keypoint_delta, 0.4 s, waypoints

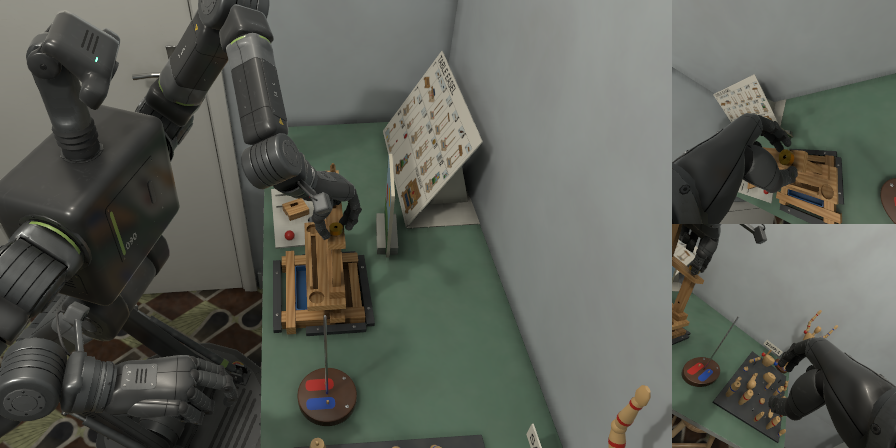R -179 711 372, 42 91 6, 90 -42 14, 46, tips 15 16 124, 24 77 125, 6 77 125, -10 40 66, -21 39 59. L -2 725 720, 2 100 0, -79 2 -61, 31, tips 15 -24 124, 24 -70 125, 6 -70 126, -10 -41 66, -22 -39 59. Base. Camera 1021, 0 71 71, 100 0 0

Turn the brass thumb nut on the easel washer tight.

R501500499504499502496502500t500500500i500500500m500500500r500500500l500500500 L502501500520500489475501513t500496500i500501500m500502499r500501500l500500500 B500500500
